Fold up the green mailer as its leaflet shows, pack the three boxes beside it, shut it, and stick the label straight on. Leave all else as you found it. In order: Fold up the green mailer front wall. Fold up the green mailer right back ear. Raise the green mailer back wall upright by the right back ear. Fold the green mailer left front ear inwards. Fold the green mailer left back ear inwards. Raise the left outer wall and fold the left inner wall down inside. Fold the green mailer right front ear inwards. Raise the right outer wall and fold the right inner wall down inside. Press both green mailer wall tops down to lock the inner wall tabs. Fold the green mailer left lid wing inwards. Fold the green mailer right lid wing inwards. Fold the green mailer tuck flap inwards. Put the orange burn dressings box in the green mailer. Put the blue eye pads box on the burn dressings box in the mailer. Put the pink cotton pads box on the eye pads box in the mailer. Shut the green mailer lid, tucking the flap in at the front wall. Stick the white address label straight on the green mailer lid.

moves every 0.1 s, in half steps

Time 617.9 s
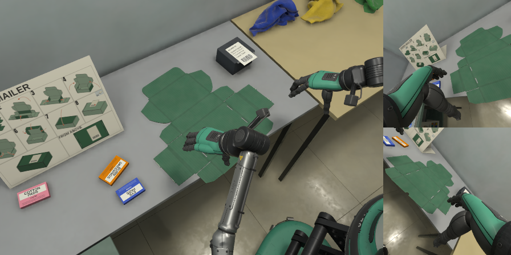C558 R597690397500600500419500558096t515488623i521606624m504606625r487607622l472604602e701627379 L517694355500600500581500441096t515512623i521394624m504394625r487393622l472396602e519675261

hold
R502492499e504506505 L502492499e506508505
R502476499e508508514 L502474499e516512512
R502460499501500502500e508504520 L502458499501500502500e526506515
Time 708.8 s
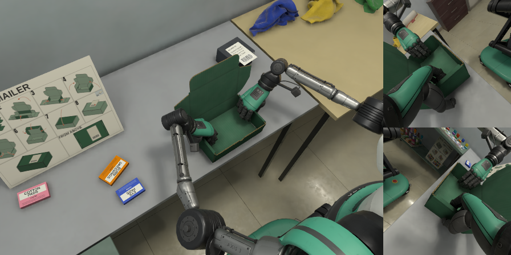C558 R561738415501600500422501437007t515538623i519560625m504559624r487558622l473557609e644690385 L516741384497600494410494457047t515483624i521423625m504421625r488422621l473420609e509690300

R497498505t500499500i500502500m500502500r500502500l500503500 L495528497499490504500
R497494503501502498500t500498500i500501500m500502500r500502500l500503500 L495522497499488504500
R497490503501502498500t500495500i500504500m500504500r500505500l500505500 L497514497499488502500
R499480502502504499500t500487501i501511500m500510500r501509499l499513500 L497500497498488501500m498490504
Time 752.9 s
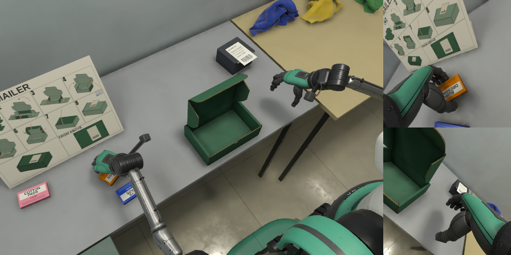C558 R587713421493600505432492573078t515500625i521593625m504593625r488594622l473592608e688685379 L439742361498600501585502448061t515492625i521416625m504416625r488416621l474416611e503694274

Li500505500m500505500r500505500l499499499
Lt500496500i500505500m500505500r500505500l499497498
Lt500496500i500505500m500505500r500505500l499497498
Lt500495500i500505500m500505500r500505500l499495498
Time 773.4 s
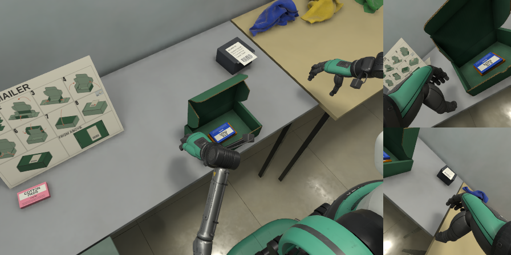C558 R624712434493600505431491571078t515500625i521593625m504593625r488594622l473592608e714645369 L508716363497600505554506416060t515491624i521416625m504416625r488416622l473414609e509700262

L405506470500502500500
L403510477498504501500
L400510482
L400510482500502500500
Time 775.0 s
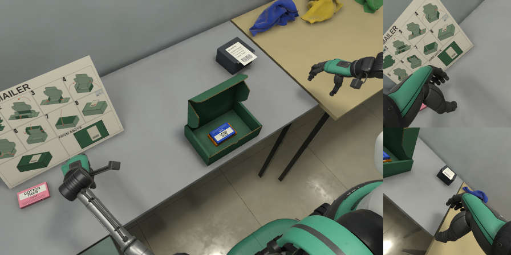C558 R624712434493600505431491571078t515500625i521593625m504593625r488594622l473592608e714645369 L422727348499600502545502411060t515491624i521416625m504416625r488416622l472414609e496683270

L449506490498502501500
hold
L500498500
L500498500501500502500
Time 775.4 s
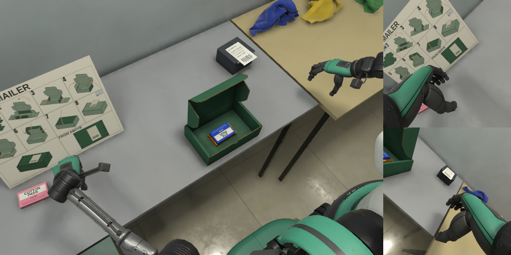C558 R624712434493600505431491571078t515500625i521593625m504593625r488594622l473592608e714645369 L418727348499600501544501410060t515491624i521416625m504416625r488416622l472414609e494679276

L500500500
B500501500
B502509499
B506523498
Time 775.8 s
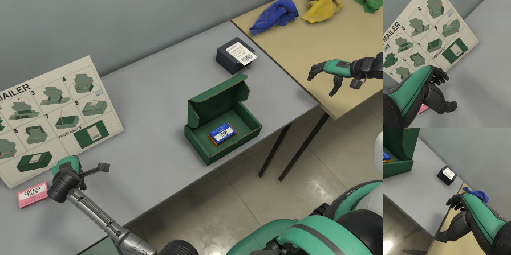C558 R623712434492600505431491572078t515500625i521593625m504593625r488594622l473592608e712645369 L416726348499600501544502410060t515491624i521416625m504416625r488416622l473414609e493679275

B510537497
B512548497
B513554496
B514555496
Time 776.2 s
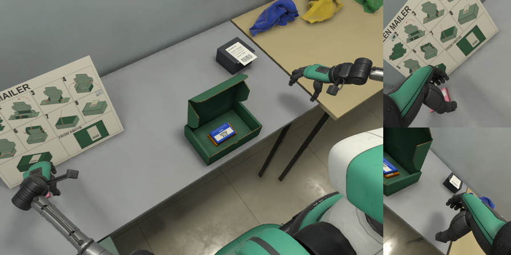C558 R605712428493600505431491572078t515500625i521593625m504593625r488594622l473592608e694645362 L398728344499600501544501410060t515491624i521416625m504416625r488416622l472414609e474679271

B513551496
B511543496
B508531497
B504517499
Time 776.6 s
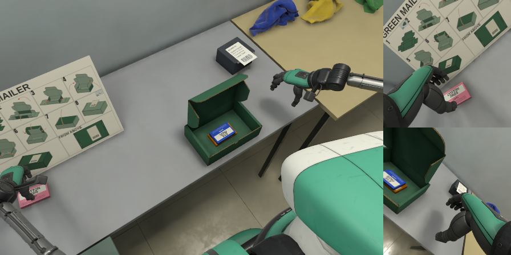C558 R586712421493600506432491573078t515500625i521593625m504593625r488594622l473592608e676645355 L378728340500600502542501409060t515491624i521416625m504416625r488416622l472414609e455679267

hold
hold
hold
hold
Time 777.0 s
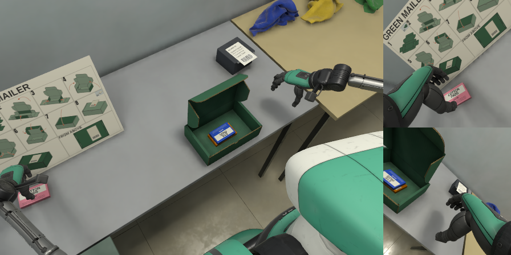C558 R588712422492600506432491573078t515500625i521593625m504593625r488594622l473592608e675645355 L379727340499600501542502409060t515491624i521416625m504416625r488416622l473414609e454679266

hold
hold
hold
hold
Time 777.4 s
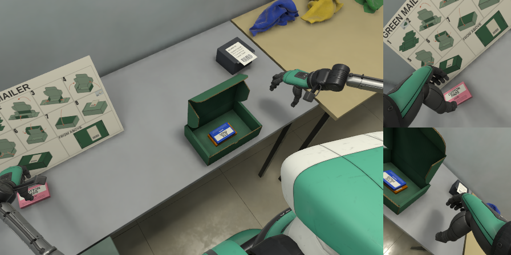C558 R587712421493600506432491573078t515500625i521593625m504593625r488594622l473592608e675645355 L378728340499600501543502410060t515491624i521416625m504416625r488416622l472414609e454679266

hold
hold
L502510499t500505500i500495500m500494500r500494500l500495499
L504518499t500508500i500492500m500491500r500491500l500492498
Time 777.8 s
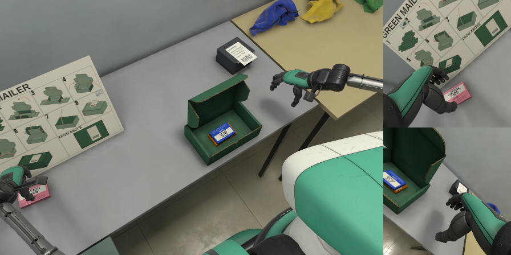C558 R587712421493600506432491573078t515500625i521593625m504593625r488594622l473592608e675645355 L379729340499600501543502409066t514493624i521413625m504412625r488412622l472410609e454680266

L504520499500498500500i500493500m500493500
L504520499
L504522499
L504526499
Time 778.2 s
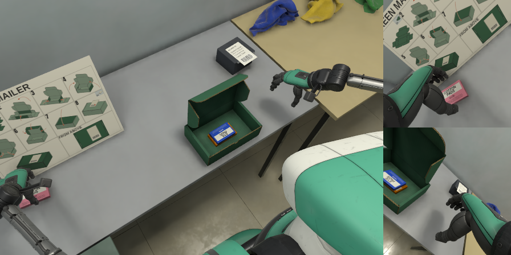C558 R587712421493600506432491573078t515500625i521593625m504593625r488594622l473592608e675645355 L380734340499600501543502410076t514499624i521408625m504408625r488407622l472406607e455682266

L502530499
L500530500
L500530500
L500530500
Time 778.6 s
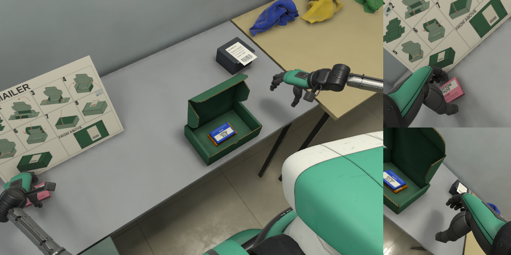C558 R587712421493600506432491573078t515500625i521593625m504593625r488594622l473592608e675645355 L380741339499600501543501410076t514499624i521408625m504408625r488407622l472406607e456683267

L500520500
L500506500
hold
Lt501500500
Lt501496500i500503500m500503500r500502500l500502501
Lt500494500i500505500m500505500r500505500l500504502
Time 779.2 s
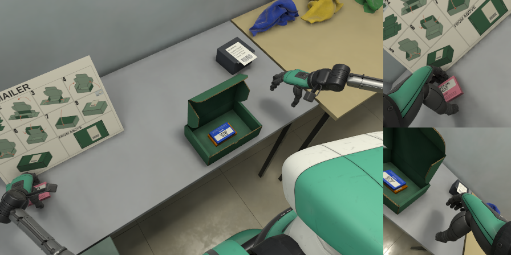C558 R587712421493600506432491573078t515500625i521593625m504593625r488594622l473592608e675645355 L380742339499600501543501410073t515497624i521410625m504409625r488408622l472407608e456683268

Lt500494500i500505500m500505500l500504502
Lt500494500i500505500m500505500r500505500l500504501
Lt500495500i500505500m500505500r500505500l500505500
Lt500495500i500505500m500505500r500505500l500502500
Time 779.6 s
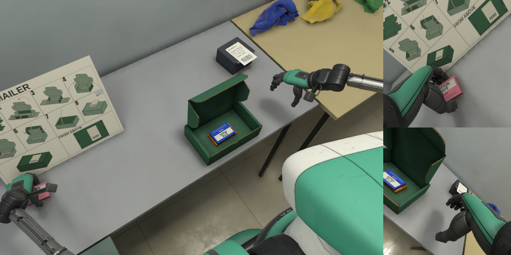C558 R587712421493600506432491573078t515500625i521593625m504593625r488594622l473592608e675645355 L380742339499600501543501410060t515491624i521416625m504416625r488415622l473416611e456683268

Lt500495500i500505500m500505500r500505500l499499499
Lt500495500i500505500m500505500r500505500l499497498
Lt500495500i500505500m500505500r500505500l499497498
Lt500500501i500505500m500505500r500505500l499494498
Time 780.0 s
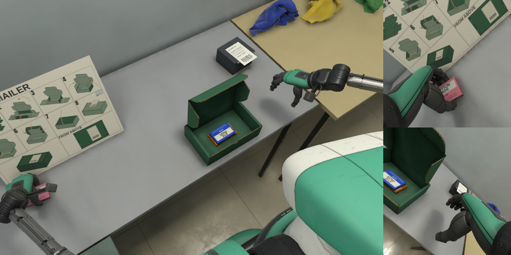C558 R587712421493600506432491573078t515500625i521593625m504593625r488594622l473592608e675645355 L380742339499600501543501410052t515488624i521422625m504421625r488421622l473417611e456683268

Lt500497500i500501500m500500499r500505500l499492498
Lt500491500i500502500
Lt501486499i500503500m500501500r500501500
Li500504499m500502500
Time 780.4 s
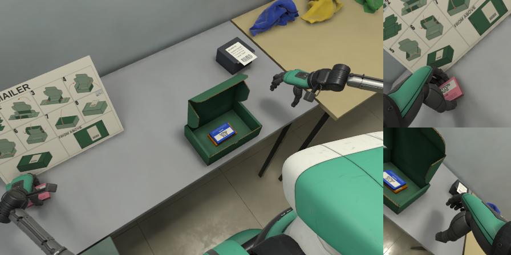C558 R587712421493600506432491573078t515500625i521593625m504593625r488594622l473592608e675645355 L380742339499600501543501410051t515488625i521422626m504421625r488422622l472410609e456683268

Lt500487498i500506499m500504500
Li500507499
hold
hold
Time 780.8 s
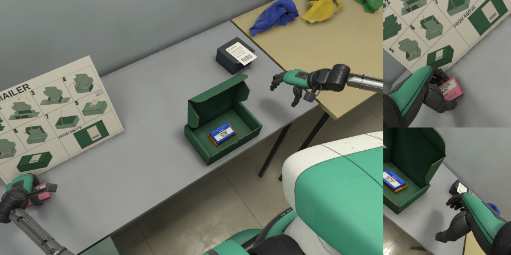C558 R587712421493600506432491573078t515500625i521593625m504593625r488594622l473592608e675645355 L380742339499600501543501410050t516487624i521422625m504422625r488422622l472410609e456683268

L500470500
L502440499
L517436501500498500500
L542450506
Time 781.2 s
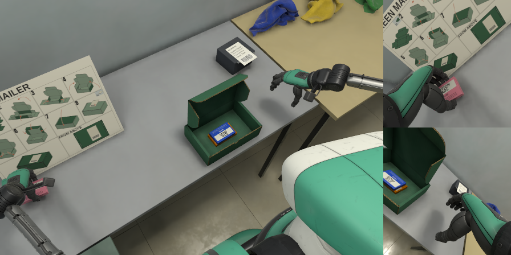C558 R587712421493600506432491573078t515500625i521593625m504593625r488594622l473592608e675645355 L381733340499600501544502410050t516487624i521422625m504422625r488422622l472410609e455683264

L569466512500498500500
L593482518502498499500
L605490520502498499500
L606488520502498499500
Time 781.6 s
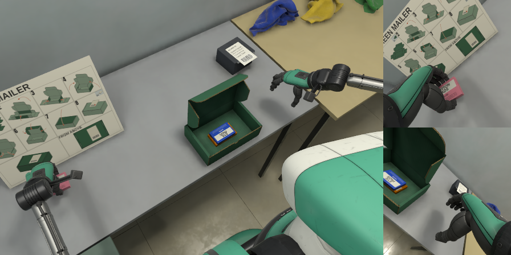C558 R587712421493600506432491573078t515500625i521593625m504593625r488594622l473592608e675645355 L402727343498600502546503411050t516487624i521422625m504422625r488422622l472410609e457687251

L606488520502498499500
L605490520502498499500
L605490520502498499500
L604490518500498500500t499488499
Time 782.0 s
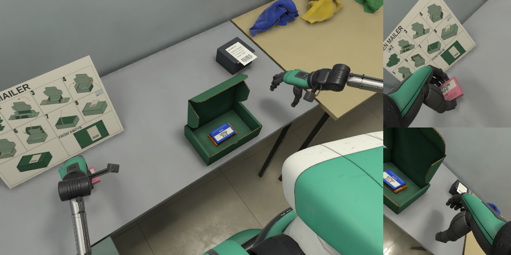C558 R587712421493600506432491573078t515500625i521593625m504593625r488594622l473592608e675645355 L422725347497600504548505412050t516487624i521422625m504422625r488422622l472410609e460690244

L604490518500498500500
L605490520502496499500
L605490520
L605488520500498500500
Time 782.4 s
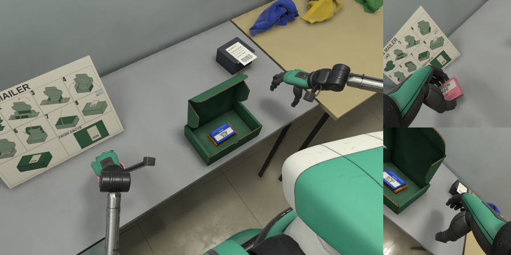C558 R587712421493600506432491573078t515500625i521593625m504593625r488594622l473592608e675645355 L448722351497600505550506414050t515487624i521422625m504422625r488422622l472410609e464694244

L605488520500498500500
L603490521502498499500
L602490519502498499500
L604490518500498500500
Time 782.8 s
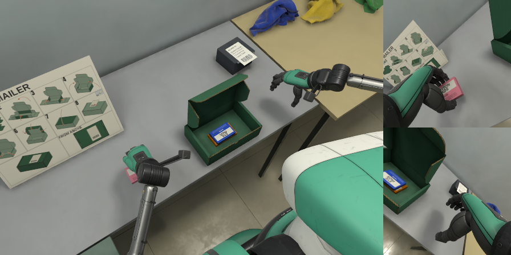C558 R587712421493600506432491573078t515500625i521593625m504593625r488594622l473592608e675645355 L471720355496600506552507415050t515487624i521422625m504422625r488422622l472410609e469701251

L605488520500498500500
L605488520502498499500e530524556
L605490520502498499500e533522559
L605490520501498502500
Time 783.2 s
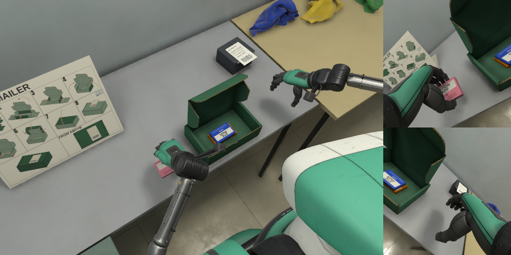C558 R587712421493600506432491573078t515500625i521593625m504593625r488594622l473592608e675645355 L494717359496600507553508416050t515487624i521422625m504422625r488422622l472410609e476707262

L601490523500498500500
L597494531499498498500
L594498540498498499500
L590498550498500499500
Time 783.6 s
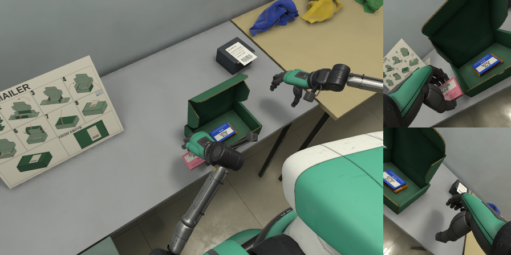C558 R587712421493600506432491573078t515500625i521593625m504593625r488594622l473592608e675645355 L516716366496600506555507417050t515487624i521422625m504422625r488422622l472410609e487710278

L587502559497500497500e556494579
L582504565496500495500e557486577
L574506570494500495500e558482572
L565508574e544470570
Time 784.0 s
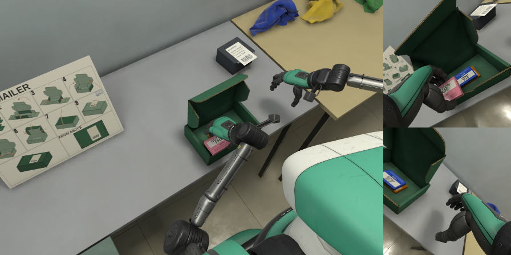C558 R587712421493600506432491573078t515500625i521593625m504593625r488594622l473592608e675645355 L532717378498600502555503417050t515487624i521422625m504422625r488422622l472410609e500708295

L540514584497500497500e511452570
L512520588e486440565
L495532573e479450546
L492544549e477464526
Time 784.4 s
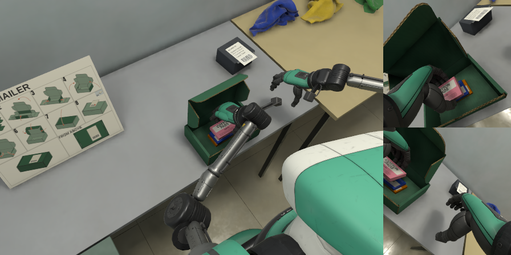C558 R587712422493600506432491573078t515500625i521593625m504593625r488594622l473592608e675645355 L537722396498600500555501416050t515487624i521422625m504422625r488422622l472410609e501697309

L494554523e476478510
L495554506e480492498
L496536499502500499500
hold
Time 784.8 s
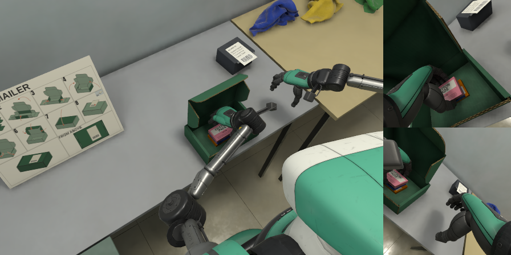C558 R587712421493600506432491573078t515500625i521593625m504593625r488594622l473592608e675645355 L537732399499600501555502416050t515487624i521422625m504422625r488422622l472410609e498694310

hold
hold
L499502498
L499506498
L500510500
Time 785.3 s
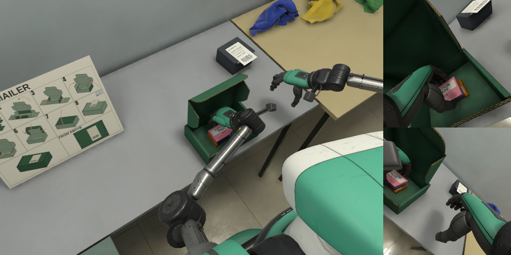C558 R587712421493600506432491573078t515500625i521593625m504593625r488594622l473592608e675645355 L537733398499600502555502416050t515487624i521422625m504422625r488422622l472410609e498694309

L498510501
L500510500
L500500500
hold
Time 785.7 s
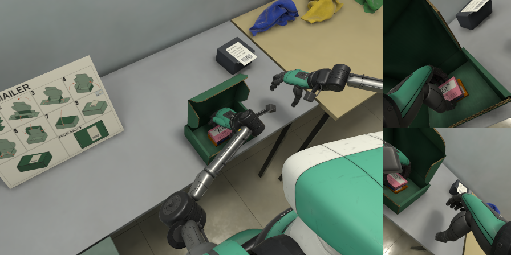C558 R587712421493600506432491573078t515500625i521593625m504593625r488594622l473592608e675645355 L537734399499600502555502416050t515487624i521422625m504422625r488422622l472410609e498695309

hold
hold
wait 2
L498498499t499490499i500505500
Lt500496500i500502500m500501500r500501500
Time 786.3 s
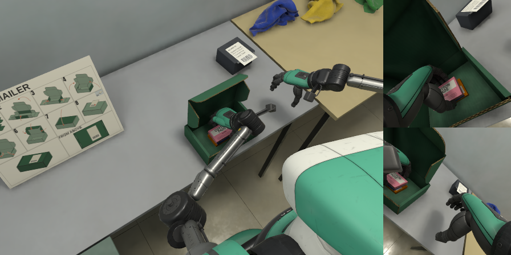C558 R587712421493600506432491573078t515500625i521593625m504593625r488594622l473592608e675645355 L537734398499600501555502416050t515487624i521422625m504422625r488422622l472410609e498695309

L500498500t500501500i500499500m500499500r500499500
L500496500t500501500i500499500l500499500
Lt500501500i500498500m500498500r500498500l500498499
L500498500t500502500i500498500m500497500r500497500l500497499
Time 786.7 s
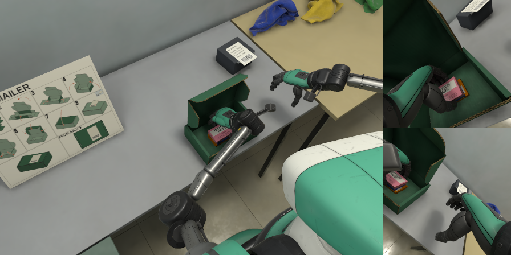C558 R587712421493600506432491573078t515500625i521593625m504593625r488594622l473592608e675645355 L537733399499600501555502416054t515489624i521420626m504420625r487420622l473410609e498695309

Lt500505500i500494500m500494500r500494500l500494498
Lt500504500r500494500l500495498
Lt500502500i500496500l500499499
R496494501t500502500i500497500m500497500r500499500l500496501 L500494500t500496500i500503500m500504500r500503499l500503501
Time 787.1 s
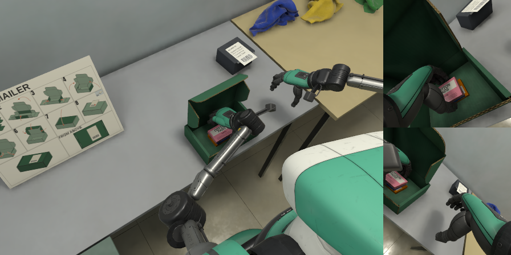C558 R587712421493600506432491573078t515500625i521593625m504593625r488594622l473592608e675645355 L537733399499600502555502416063t515493624i521415626m504415625r487414622l473407608e498695309

R476462505503504503500t500507500i500492500m500492500r500493500l500494501 L500466500t500495500i500505500m500505500l500508502
R454428512507510504500t500511500i500490500m500489500r500489500l500496500 L501436496t500495500m500505500r500505500l499511501
R444412515508512506500t500504500i500498500m500499500r500493500l499501499 L503432476502500501500t500496500i500505500m500504500r500505500
R442410516508512506500t501515499i500493499m500496499r500495500l499501499 L502446451t500496500i500503500l499501498
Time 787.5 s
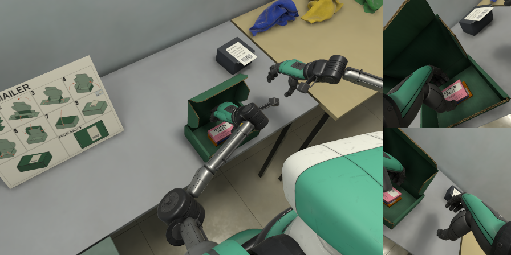C558 R579699424490599510437486576061t515508625i521585625m504585625r488584622l474583611e672658357 L537722397499600503555503416052t515488624i521420626m504420625r488420622l473420610e496693310

R441410514508510506500t500502500i500497500m500497500l499503498 L499462427503500503500t500498500i500501500m500501500r500502500l500499499
R441414512508510506500t500503500i500497500m500497500l499502498e432552546 L494476412503500503500t500491499i500505499m500503499e459516460
R437424507507510504500t500497500i500501500m500499500l499502499e427534549 L473486412503500503500t500499500i500502500m500501500l500501500e447514451
R431436500507508504500l499502499e421526549 L449492422i500499500e440512441
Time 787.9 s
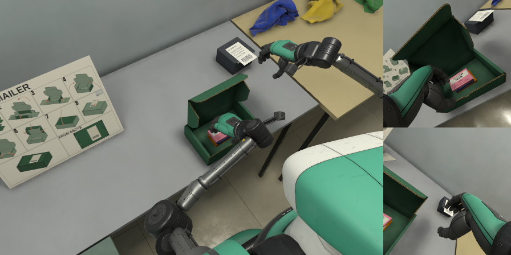C558 R566681427487598515444480580054t515513625i521581625m504582625r488582622l473584610e658671367 L534716380497600506555507417042t515481624i521425625m504423625r488422621l473419609e487696302

R422450490505506503500l500501499e417520544 L430498429e435508432
R417464481505504503500l500500499 L420498437498502501500t500501500e434500426
R410480473 L419500447498506501500e435494424
R405492464 L425500460500512500500e439486424
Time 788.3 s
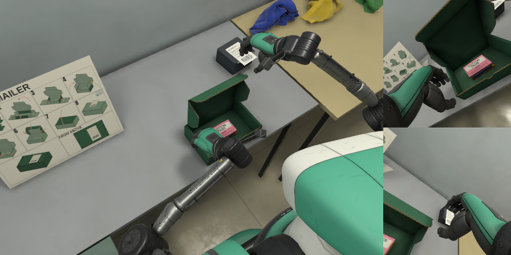C558 R548673423486597519446477581055t515512624i521582625m504582625r488582622l473584609e639675376 L517715367496600506553507416047t515484624i521422625m504423625r488422622l472420609e473696286

R402498461 L432502477501520502500
R402502461500502500500 L438504490501526502500
R402502461 L442506501501530502500
R408504459 L444506509501534504500
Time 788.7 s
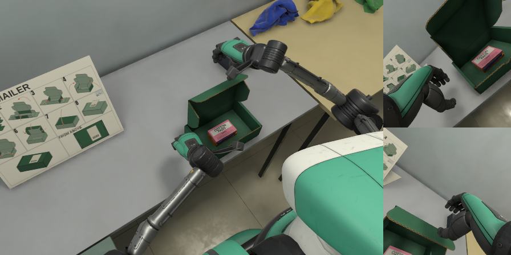C558 R526673415487597518447478582055t515512624i521582625m504582625r488582622l473584609e618676380 L503716364496600508536508407047t515484624i521422625m504423625r488422622l472420609e462691272

R436516463498498499500 L447506512501536504500
R470526471495498497500 L450506513503536503500
R493518485 L455504516503536503500
L460506521501536502500
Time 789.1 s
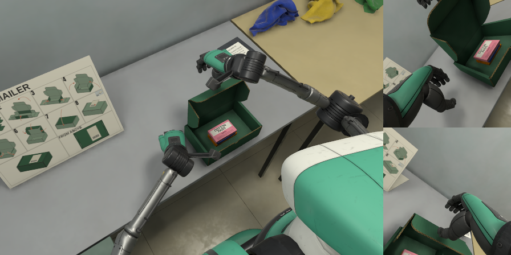C558 R517677409488598516446480582055t515512624i521582625m504582625r488582622l473584609e610677379 L492718367496599510509510401047t515484624i521422625m504423625r488422622l472420609e456685264

R502500499 L464506526502536501500
L469506528503536503500
L476506530503536503500
L481508533503536503500
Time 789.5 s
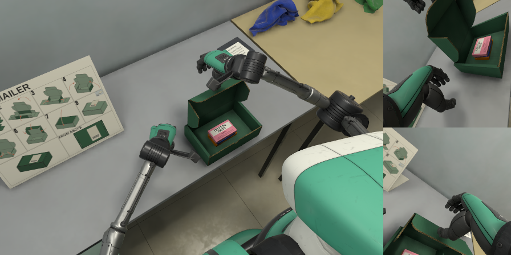C558 R517677409488598516446480582055t515512624i521582625m504582625r488582622l473584609e610677379 L486720374497599512482511402047t515484624i521422625m504423625r488422622l472420609e454681264

L486506538503536503500
L490506543501538504500
L494506544501538504500
L495506545501536504500
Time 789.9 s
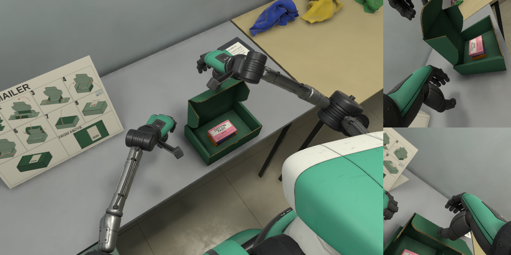C558 R517677409488598516446480582055t515512624i521582625m504582625r488582622l473584609e610677379 L484721383498599514455512411047t515484624i521422625m504423625r488422622l472420609e456681273

L494508544503536503500
L496506541503534503500
L497502526502522501500e511492534
Le502492512
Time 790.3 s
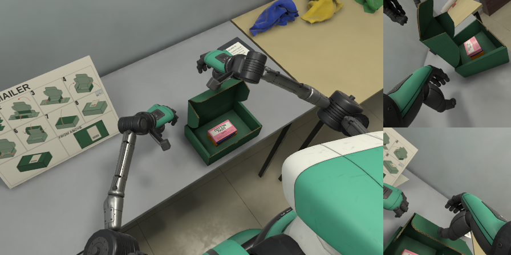C558 R517677409488598516446480582055t515512624i521582625m504582625r488582622l473584609e610677379 L483723391500599515436512424047t515484624i521422625m504423625r488422622l472420609e459680284

hold
hold
hold
hold
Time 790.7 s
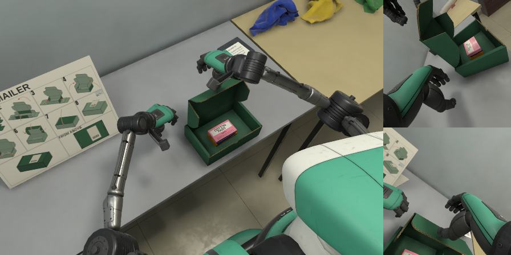C558 R517677409488598516446480582055t515512624i521582625m504582625r488582622l473584609e610677379 L483723391500599516435512425047t515484624i521422625m504423625r488422622l472420609e459680284

R509514489494500495500
R517526474489500493500e508504500 L502500501
R521530466492502494500 L510502505500502500500
R523528466495500497500 L518504511500504500500
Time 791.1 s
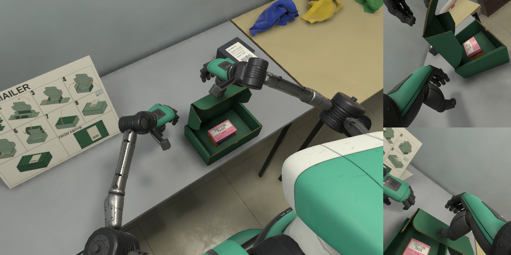C558 R520682403492599511446486583054t515513624i521582625m504582625r488582622l473584609e612679379 L484723392500599516435512425047t515484624i521422625m504423625r488422622l472420609e459680284

R523530466498500499500t500499500 L526506517502506499500
R523530466 L534510521504508499500
R523530466t500498500 L544512526503512497500
R524530468 L549514531503514497500
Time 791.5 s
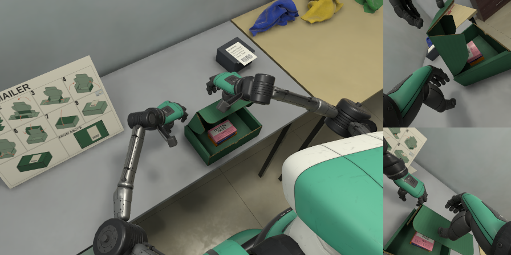C558 R525688397492599510446487583054t515513624i521582625m504582625r488582622l473584609e618683377 L491725396503598517431514429047t515484624i521422625m504423625r488422622l472420609e463682290

R522532468 L552514534505514496500
R522534470 L552514534505512496500
R520536471t500497500 L552512532503512497500
R519540473 L554508532503512497500
